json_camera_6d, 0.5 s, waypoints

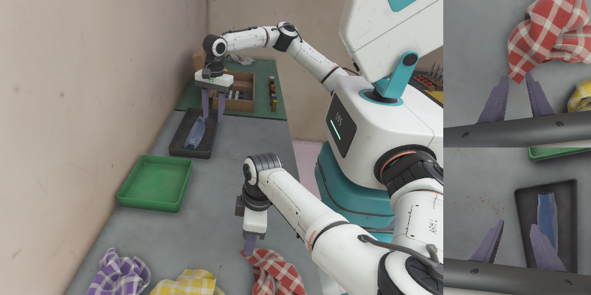R -33 -119 952, -4 81 59, -91 -28 32, 50. L 71 252 651, -4 81 59, -14 58 -80, 32. Base. Camera 624, 4 -81 -58
{"right": {"position": [-0.033, -0.119, 0.952], "rotation": [-0.418, 0.520, -0.745, -0.908, -0.276, 0.316], "gripper": 0.050}, "left": {"position": [0.071, 0.252, 0.651], "rotation": [0.989, 0.117, -0.094, -0.144, 0.576, -0.805], "gripper": 0.032}, "base": [0.000, 0.000, 0.000]}

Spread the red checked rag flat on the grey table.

{"right": {"position": [-0.033, -0.119, 0.952], "rotation": [-0.418, 0.520, -0.745, -0.908, -0.276, 0.316], "gripper": 0.050}, "left": {"position": [0.069, 0.274, 0.669], "rotation": [0.989, 0.116, -0.092, -0.143, 0.576, -0.805], "gripper": 0.035}, "base": [0.000, 0.000, 0.000]}
